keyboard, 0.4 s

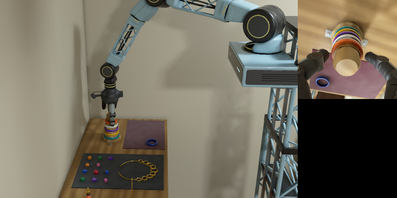R -196 938 1956, 0 100 0, -18 0 98, 73, tips 0 -49 176, 30 123 158, 0 47 178, -30 123 158. Camera 1059, 0 39 92, 100 0 0

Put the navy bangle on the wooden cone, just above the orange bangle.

> d31 r7 s2 k1 e5 j4
